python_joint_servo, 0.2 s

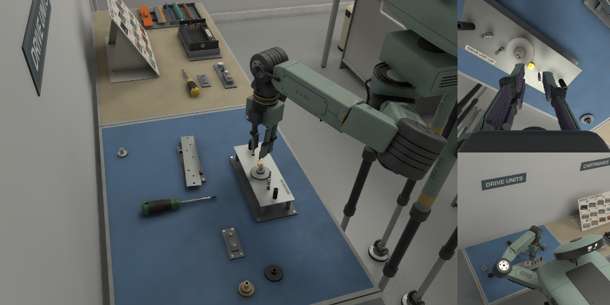R joints -64 109 72 126 64 93 81, 578 -30 123, 0 0 -100, 54 -84 0, 28. Torso joints 590. Base. Camera 908 737 814, -22 -72 -66, -96 28 2
arm.servo_j([-1.110, 1.905, 1.250, 2.207, 1.117, 1.615, 1.412])
arm.gripper.move(0.028)
torso.move(0.590)
base.move(0.000, 0.000, 0.000)

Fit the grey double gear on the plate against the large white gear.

arm.servo_j([-0.962, 1.916, 1.246, 2.228, 1.105, 1.602, 1.183])
